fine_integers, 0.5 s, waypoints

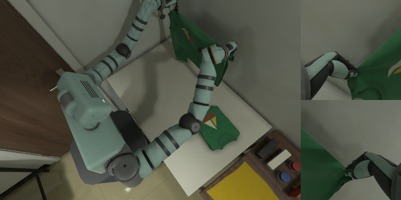R 745 -43 1177, 40 2 -92, 92 4 40, 0, tips 14 34 105, 19 43 106, 3 38 104. L 726 362 1177, 40 2 -92, -91 -4 -40, 0, tips 14 -32 105, 19 -44 106, 3 -42 106. Base. Camera 207 -332 1859, 12 40 -91, 84 -53 -12
74475,-4295,117713,19532,20459,4307,0,1402,3368,10491,1874,4285,10577,325,3847,10437,72626,36247,117708,-20375,19418,-4106,0,1353,-3241,10525,1851,-4426,10617,293,-4199,10565,0,0,0

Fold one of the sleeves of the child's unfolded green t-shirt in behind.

73648,-4294,117925,19511,20435,4341,57,2305,8499,5864,1191,452,7561,579,2117,9120,71823,36217,117919,-20350,19393,-4113,34,2343,-8529,5876,1293,-567,7597,574,-2185,9109,12,5,0
